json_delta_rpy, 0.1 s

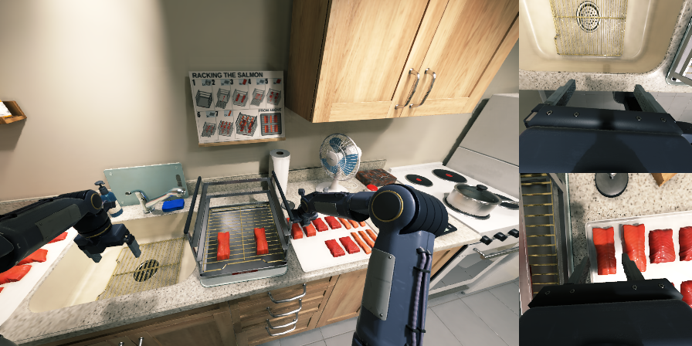R 599 -266 255, 41 2 -91, 6 -100 1, 59. L 457 400 358, 1 0 -100, 0 -100 0, 110. Base. Head -8 32. Camera 62 -12 887, 84 -12 -53, -14 -99 0

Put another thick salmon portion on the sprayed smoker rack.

{"right": {"position": {"x": 2.3, "y": -0.1, "z": -4.5}, "rotation": {"roll": 0.2, "pitch": 0.0, "yaw": 0.2}}}
